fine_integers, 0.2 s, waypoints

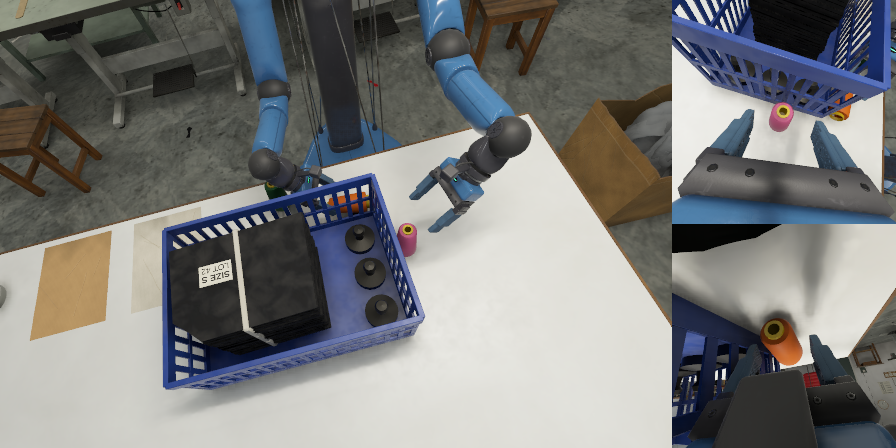R 546 -149 49, 18 64 -75, -96 28 1, 70. L 717 39 177, 9 -64 -77, -99 -13 0, 80. Camera 1057 -165 885, -46 0 -89, 23 97 -12
54552,-14923,4947,-14989,20053,5765,7000,71676,3879,17680,19491,-17087,7131,8000

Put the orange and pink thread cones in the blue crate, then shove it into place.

54647,-14476,3254,-15053,20065,5730,7000,71655,3885,17690,19489,-17086,7133,8000
